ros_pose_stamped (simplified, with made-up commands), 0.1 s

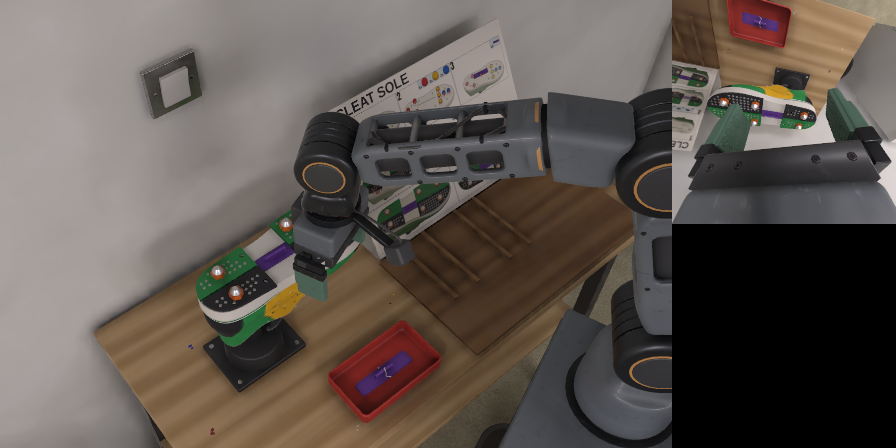R 454 142 351, 0 0 -100, -6 100 0, 94. Camera 141 633 1118, 34 -54 -77, -85 -52 -1
pose: {position: {x: 0.4545, y: 0.1425, z: 0.3515}, orientation: {x: -0.030, y: 1.000, z: -0.001, w: 0.002}}
gripper: {position: 0.0940}

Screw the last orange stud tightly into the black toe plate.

pose: {position: {x: 0.4450, y: 0.1526, z: 0.3597}, orientation: {x: -0.179, y: 0.984, z: 0.000, w: 0.003}}
